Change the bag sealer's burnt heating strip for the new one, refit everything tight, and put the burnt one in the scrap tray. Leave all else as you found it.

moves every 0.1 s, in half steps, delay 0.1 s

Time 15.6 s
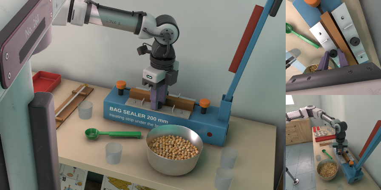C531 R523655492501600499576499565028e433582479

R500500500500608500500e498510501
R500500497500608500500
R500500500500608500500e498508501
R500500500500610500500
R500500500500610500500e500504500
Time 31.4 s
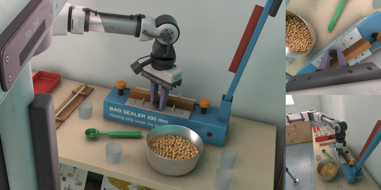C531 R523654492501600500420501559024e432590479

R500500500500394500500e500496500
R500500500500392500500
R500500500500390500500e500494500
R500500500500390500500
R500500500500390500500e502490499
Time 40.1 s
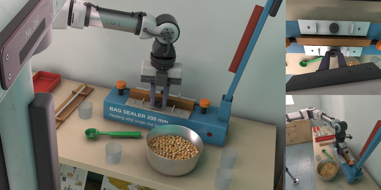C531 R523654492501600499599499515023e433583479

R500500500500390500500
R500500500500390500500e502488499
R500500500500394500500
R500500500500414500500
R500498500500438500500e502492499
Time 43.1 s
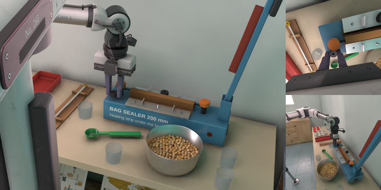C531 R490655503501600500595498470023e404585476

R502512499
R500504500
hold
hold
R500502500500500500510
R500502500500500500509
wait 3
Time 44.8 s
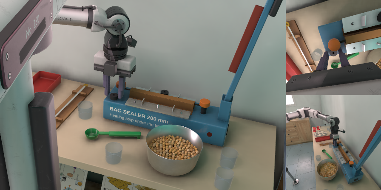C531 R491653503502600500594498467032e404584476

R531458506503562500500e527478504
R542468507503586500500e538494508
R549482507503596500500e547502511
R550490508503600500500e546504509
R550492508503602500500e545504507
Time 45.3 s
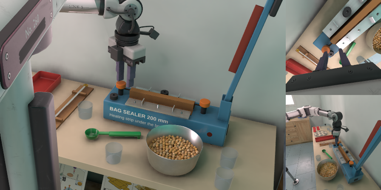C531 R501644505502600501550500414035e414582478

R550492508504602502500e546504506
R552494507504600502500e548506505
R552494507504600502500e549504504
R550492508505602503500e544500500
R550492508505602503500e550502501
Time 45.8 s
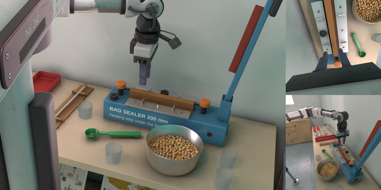C531 R515642507502600503458504409035e428583479

R550496508505600503500e546504499
R548502508505596503500e546508499
R538516505505578503500e534510498
R528528503503556503500
R514534501501530502500
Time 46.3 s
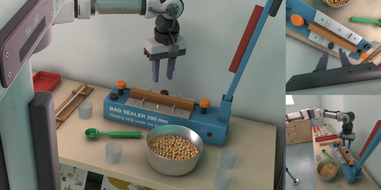C531 R527643508503600506405505470035e439586478

R504532502500512500500
R498518501
R500506500
hold
hold
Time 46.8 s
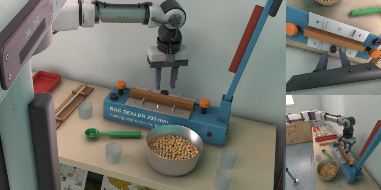C531 R528649509503600506402505480035e439588479

hold
R500512500502498499500
R501526502
R501532502
R501526502
R501516502
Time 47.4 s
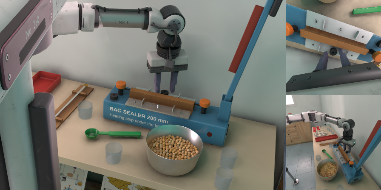C531 R528654509504600507402505479035e439591479

hold
hold
R500500500500500500465
hold
hold
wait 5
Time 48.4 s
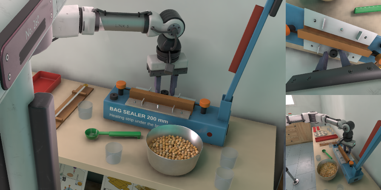C531 R529655509504600507402505479026e439592479

hold
hold
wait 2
R500498500499478498500
R500498500499452496500
R500498500499424493500
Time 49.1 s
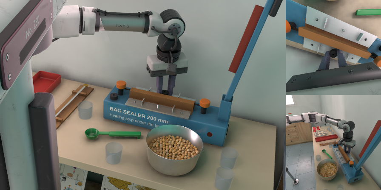C531 R528655509503600506408505462023e440592479

R500498500499404493500
R500498500500396490500
R500498500500394490500
R500498500501392492500
R500498500499392493500
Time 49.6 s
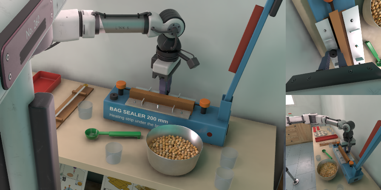C531 R528655509504600506479507403023e440596479

R500500500499394493500
R500500500499394493500
R500500500498394491500
R500500500498394491500
R500500500497392493500
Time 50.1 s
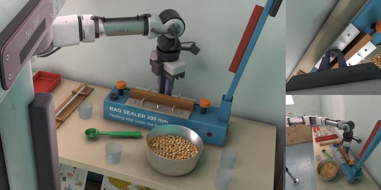C531 R528655509504600507571502430022e439600478

R500500500497392493500
R500500500497394490500
R502500499497394490500
R502500499497392490500e492414506
R502500499498392488500
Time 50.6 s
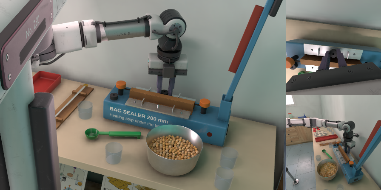C531 R528655509502600507597496523022e440597479

R500500500498392488500e493468503
R500500500498394488500
R503500500498394488500e491502502
R503500500500398490500
R501500502501416492500
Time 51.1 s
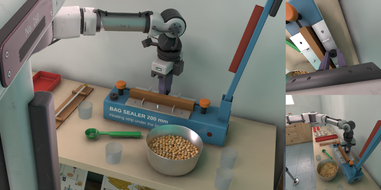C531 R528655509502600506533494594022e441593479

R501500502502438493500e491500502
R501500502503466495500
hold
hold
R501500502503502497510
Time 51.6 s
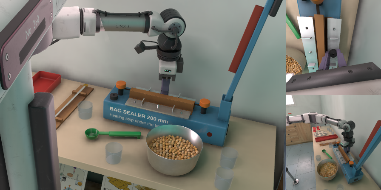C531 R528655509503600506504494600022e440593479

R501500502503508497506
R501500502503526500500
R501500502504548502500
R500500500505574503500e497494503
R500500500505594506500
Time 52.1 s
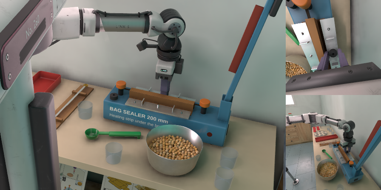C531 R529655509504600507539492592028e440593479

R500500500503602507500e501494502
R500500500502604509500
R500500500503604507500
R500500500502606506500
R500500500502606509500
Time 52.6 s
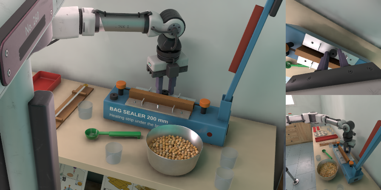C531 R529655509504600507598494518028e439594479

R498500501502604509500
R500500500503604507500
R500500500503606507500
R500500500503606507500
R500500500502604509500
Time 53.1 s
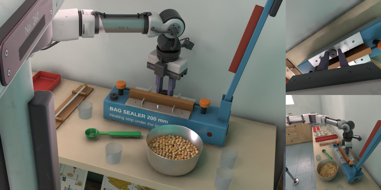C531 R529655509504600507569502427028e439595479

R500500500502604509500
R500500500503606507500
R500500500503606507500
R500500500502604509500
R500500500502604509500
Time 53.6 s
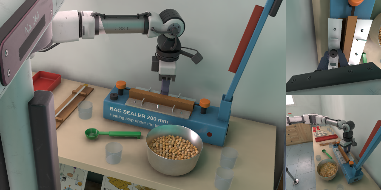C531 R528655509504600507477508403028e440596479

R500500500502606506500
R500500500502606506500
R500500500503604507500
R500500500503604507500
R500500500502602509500
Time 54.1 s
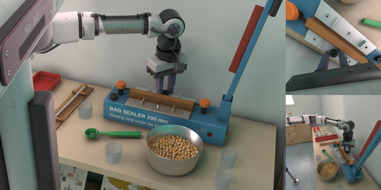C531 R529655509504600507406506467028e439597479

R500500500502584506500
R500500500501560504483
R500500500501536502500
R500500500501516502500
R500500500500486500500
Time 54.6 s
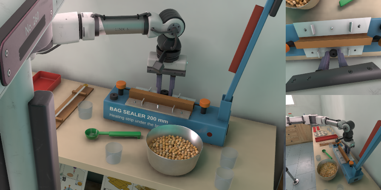C531 R528655509504600507401503516023e439597479

R501500502499458496500
R501500502498428494500
R500500500497404493500
R500500500497394490500
R503500500498394488500
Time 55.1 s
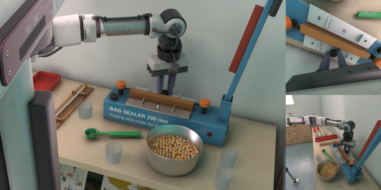C531 R528655509502600506414505449022e440600478

R503500500498394488500
R503500500500396490500
R501500502501396489500
R501500502501394489500
R501500502500394490500e488412510
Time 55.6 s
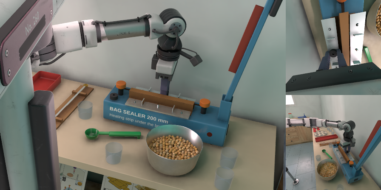C531 R528655509503600506497506400022e441606478

R501500502501394492500
R501500502501390492500
R501500502499394493500
R501500502500396490500
R501500502498394491500
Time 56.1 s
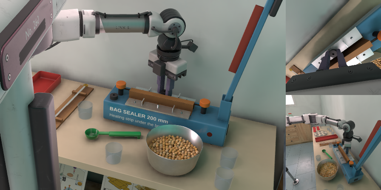C531 R528655509503600507582501443022e440596479

R501500502498394491500
R501500502498394491500
R503500500497394490500
R503500500498394488500e494450502
R501500502498394488500
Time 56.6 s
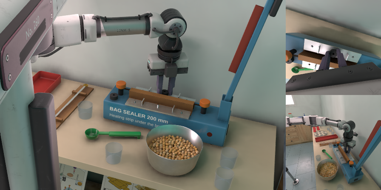C531 R528655509502600507592496539022e440595479

R501500502498394488500e493484503
R501500502498394488500
R501500502501398489500e491502502
R501500502501416492500
R501500502502440493510
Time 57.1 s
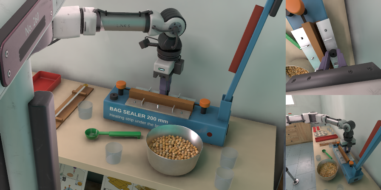C531 R528655509503600505524494597022e440593479

R501502502503462495506
R501502502502480496500e494496502
R501502502503492497500
hold
hold
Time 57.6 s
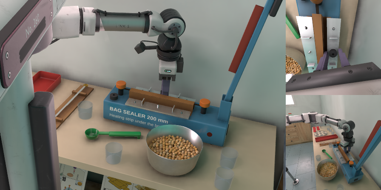C531 R529655509504600507504493600028e440593479

hold
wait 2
R500498500500522503500
R500500500500548503500
R502500499501574504500e498498501
R499500498503594507500
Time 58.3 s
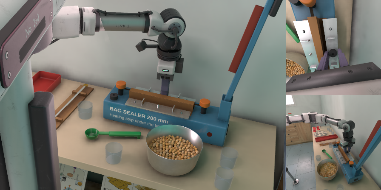C531 R529655509504600507529492596028e440593479

R500500500503604507500e501496502
R500502500502606509500
R500500500502606509500
R500500500502606506500
R500500500503604507500
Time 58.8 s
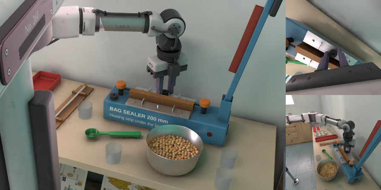C531 R529655509504600507596494529028e439594479

R500500500503604507500
R500498500502606509500
R498500501502606509500
R500500500503606507500
R500500500503606507500
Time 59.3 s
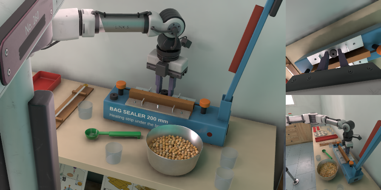C531 R529655509504600507576501435028e439595479

R500500500502606509500
R500500500502604509500
R500500500503604507500
R500500500503606507500
R500500500502606509500
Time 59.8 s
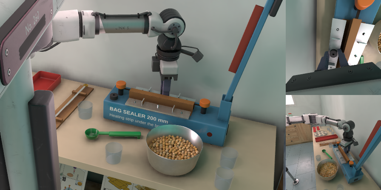C531 R528655509504600507487508401028e439596479

R500500500502606509500
R500500500502606506500
R500500500502606506500
R500500500503604507500
R500500500503602507500
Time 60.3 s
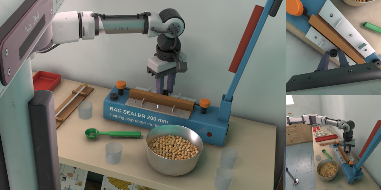C531 R528655509504600507410507458028e439597479

R500500500502584506500
R500500500501560504483
R500500500500538503500
R500500500501516502500
R500500500502486499500
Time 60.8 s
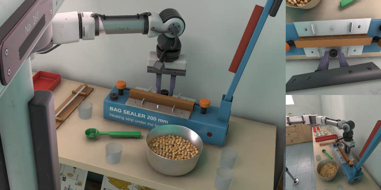C531 R528655509504600506401503516023e439597479

R500500500499456496500
R500500500498426494500
R500500500497406493500
R502500499497396490500
R503500500498394488500
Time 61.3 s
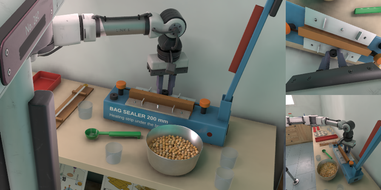C531 R528655509502600507406505467022e440599478

R503500500498394488500
R501500502498394488500
R501500502501396489500
R501500502501396489500e489416509
R501500502500394490500
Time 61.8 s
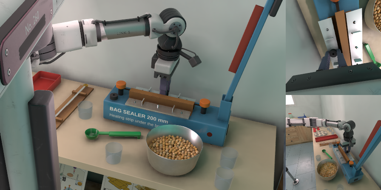C531 R528655509503600506487506401022e440597479

R501500502501392492500
R501500502499394493500
R501500502501396492500
R501500502501394492500
R501500502498394491500
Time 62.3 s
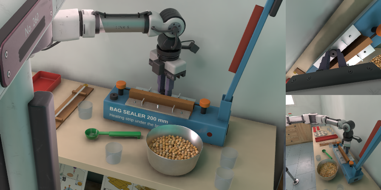C531 R528655509503600507576502435022e440596479

R501500502497394490500
R501500502497394490500
R501500502498394491500
R503502500500394490500
R503502500498394488500
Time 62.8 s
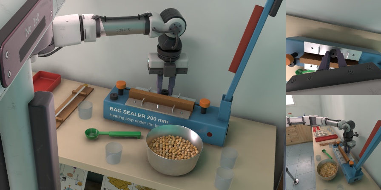C531 R528654509502600507595496530022e441600478

R501502502500396487500
R501502502500396487500e488426507
R501502502501398489500
R501502502501416492500
R501502502501438494510e493500501
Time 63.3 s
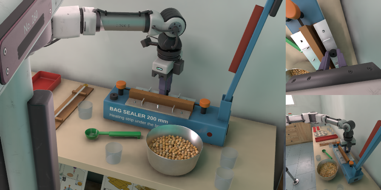C531 R528654509502600506530493595022e440593479

R501502502501462494506
R501502502502480496500
hold
R499500498502498499500
hold
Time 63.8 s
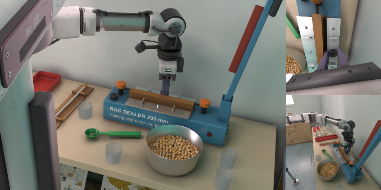C531 R529655509504600506505493600028e440593479

hold
hold
hold
R500500500501522502500
R500500500501548504500e501496502
R500500500502574506500
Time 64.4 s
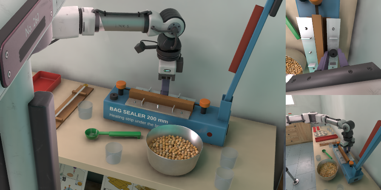C531 R528655509504600507516492598028e440593479

R501500502502594506500
R500500500501604507500
R500500500502606509500
R500500500503606507500
R500500500503606507500
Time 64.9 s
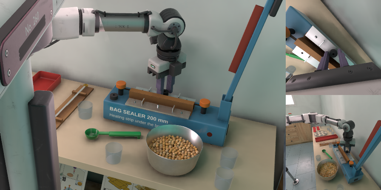C531 R528655509504600507582493556028e440594479

R500500500503606507500
R500500500502606509500
R500500500502604509500
R500500500501604507500
R500500500502606506500
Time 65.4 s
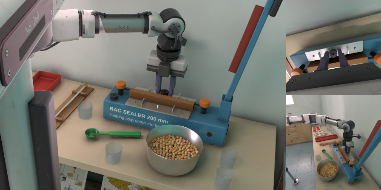C531 R529655509504600507588500452028e439596479

R500500500503606507500
R500500500503606507500
R500500500502606509500
R500500500503604507500
R500500500503604507500
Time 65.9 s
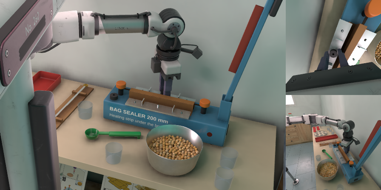C531 R528655509504600507507506400028e439597479

R500500500503606507500
R500500500502606509500
R500500500502606509500
R501500502503606507500
R500500500502606506500
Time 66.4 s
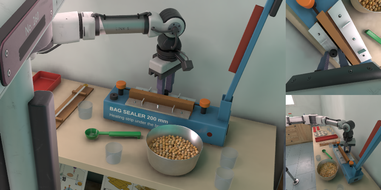C531 R528655509503600507420507441028e440597479

R500500500502602506500
R500500500502582506500
R500500500502560506483
R500500500501538504500
R500500500500516500500
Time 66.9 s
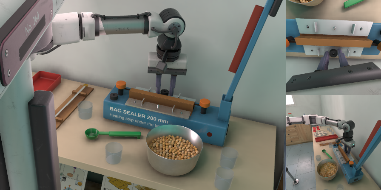C531 R528655509503600507401502513028e440598479

R500500500500486497500
R502500499499458496500
R502500499498428494500
R502500499497404493500
R502500499497396490500
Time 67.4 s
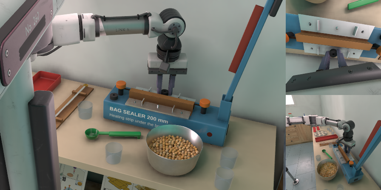C531 R528654509503600507403504476022e440600478

R502500499498394488500
R502500499498394488500
R503500500498396488500
R503500500498396488500
R503500500501394489500e489414509
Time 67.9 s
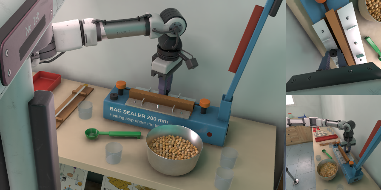C531 R528654509502600506467506406022e441605478

R503500500501394489500
R501500502500392490500
R501500502501394492500
R503500500501394492500
R503500500498394491500
